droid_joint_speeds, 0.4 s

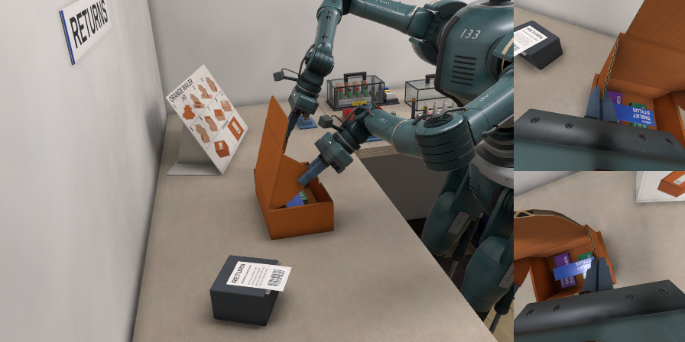R joints 114 33 -125 110 71 -57 87, 519 -141 189, 47 -1 -88, -5 -100 -2, 2. L joints 77 31 -99 116 21 -83 97, 517 85 153, 78 2 -63, 4 -100 2, 2. Torso joints 447. Base. Camera 699 1131 681, -6 -90 -43, -99 11 -8

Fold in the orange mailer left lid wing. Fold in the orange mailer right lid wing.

[-0.37, 0.11, -0.04, 0.49, -1.37, -0.37, 0.91, 1.00, -0.29, -0.06, -0.35, 0.01, -1.07, -0.19, 0.42, 1.00, 0.002, 0.000, 0.000, 0.000]
